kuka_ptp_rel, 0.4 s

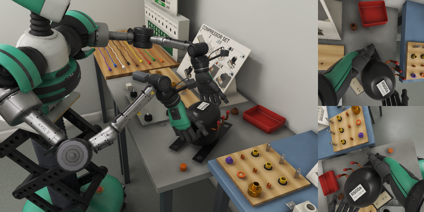R joints 57 13 -45 97 28 -93 151, 607 19 919, 48 69 -54, 18 -68 -71, 0, tips 65 96 80, 23 82 104, 4 93 114, -16 86 109, -31 68 91. L joints 83 42 -70 83 82 -71 111, 633 110 928, 4 -82 -57, -43 -53 73, 0, tips 64 -96 80, 24 -83 106, 3 -93 113, -15 -86 109, -31 -69 91. Torso joints 216. Base. Camera 667 -755 1485, -21 81 -55, 97 25 -1

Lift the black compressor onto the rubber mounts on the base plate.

R: PTP_REL {A1 0.21, A2 2.06, A3 -0.81, A4 0.51, A5 0.76, A6 -1.77, A7 0.61}
R: SET_index({index_x 0.2, index_y -2.2, index_z -0.1})
R: SET_middle({middle_x 0.5, middle_y -5.8, middle_z -4.6})
R: SET_ring({ring_x 0.1, ring_y -4.1, ring_z -2.6})
L: PTP_REL {A1 0.00, A2 1.12, A3 -0.24, A4 -1.00, A5 -1.23, A6 -0.99, A7 -0.50}
L: SET_index({index_x -0.3, index_y 2.0, index_z -1.3})
L: SET_middle({middle_x -0.3, middle_y 5.2, middle_z -4.5})
L: SET_ring({ring_x 1.2, ring_y 4.4, ring_z -2.9})
